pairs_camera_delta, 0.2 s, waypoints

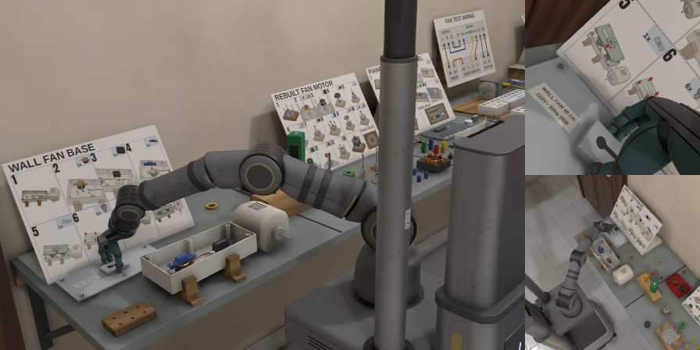R -355 214 1382, 5 93 36, -69 -23 69, 35, tips 13 15 104, 18 62 105, 4 63 105. Base. Camera 703, -5 -93 -36

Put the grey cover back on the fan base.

position x=+0 y=-5 z=-2 grip=-15 thumb thumb_x=+2 thumb_y=+22 thumb_z=-5 index index_x=+0 index_y=-14 index_z=-3 middle middle_x=+0 middle_y=-9 middle_z=-2 | base forward=+0 left=+0 turn_left=+0.0
